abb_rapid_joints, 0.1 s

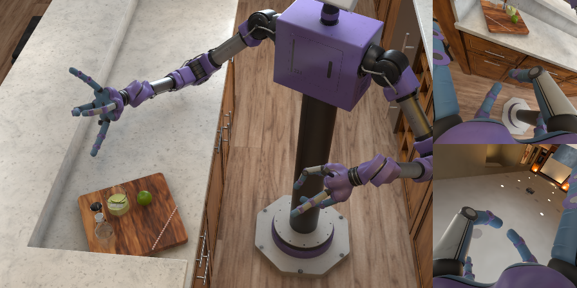R joints 22 41 94 0 -9 -21, 799 -521 390, 94 -5 33, -9 92 39, 20, tips 0 -20 163, 147 0 157, 0 19 163, -145 0 157. L joints 12 46 120 -118 91 -85, 544 201 195, 34 -75 -57, -15 -64 76, 29, tips 0 25 179, 146 0 158, 0 -24 179, -146 0 158. Camera 1589 644 1605, -55 -42 -72, -57 82 -4
T_ROB_R: MoveAbsJ [22.2,41.2,93.8,-0.3,-8.9,-20.6], vmax, fine, tool0;
T_ROB_R: g_MoveTo 19.7;
T_ROB_R: Set_thumb [0.0,-20.0,162.6];
T_ROB_R: Set_index [146.5,0.0,156.9];
T_ROB_R: Set_middle [0.0,19.4,162.8];
T_ROB_R: Set_ring [-145.5,0.0,157.5];
T_ROB_L: MoveAbsJ [11.9,45.5,120.3,-118.4,91.0,-85.1], vmax, fine, tool0;
T_ROB_L: g_MoveTo 29.0;
T_ROB_L: Set_thumb [0.0,24.5,178.9];
T_ROB_L: Set_index [145.8,0.0,157.7];
T_ROB_L: Set_middle [0.0,-24.1,178.9];
T_ROB_L: Set_ring [-145.8,0.0,157.7];

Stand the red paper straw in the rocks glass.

T_ROB_R: MoveAbsJ [23.1,39.3,95.0,1.2,-13.4,-21.8], vmax, fine, tool0;
T_ROB_R: g_MoveTo 20.1;
T_ROB_R: Set_index [146.2,0.0,156.8];
T_ROB_R: Set_middle [0.0,19.9,162.3];
T_ROB_R: Set_ring [-145.7,0.0,157.3];
T_ROB_L: MoveAbsJ [12.4,43.1,119.3,-119.7,92.1,-86.0], vmax, fine, tool0;
T_ROB_L: Set_thumb [0.0,24.5,179.0];
T_ROB_L: Set_index [146.6,0.0,156.8];
T_ROB_L: Set_middle [0.0,-24.5,179.1];
T_ROB_L: Set_ring [-146.6,0.0,156.8];
